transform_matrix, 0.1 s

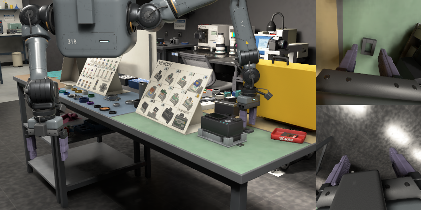R 511 -10 957, 0 0 -100, 0 -100 0, 94. L -5 649 919, 0 0 -100, 72 -70 0, 48. Base. Camera 1501 492 1393, -96 -15 -26, -15 99 -2
right matrix: 1.000 0.000 0.000 0.511 0.000 -1.000 0.000 -0.010 0.000 0.000 -1.000 0.957; gripper: 0.094
left matrix: 0.696 0.718 0.000 -0.005 0.718 -0.696 0.002 0.649 0.002 -0.001 -1.000 0.919; gripper: 0.048
base: 0.000 0.000 0.000

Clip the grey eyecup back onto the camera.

left matrix: 0.696 0.718 0.001 -0.004 0.718 -0.696 0.003 0.649 0.002 -0.001 -1.000 0.916
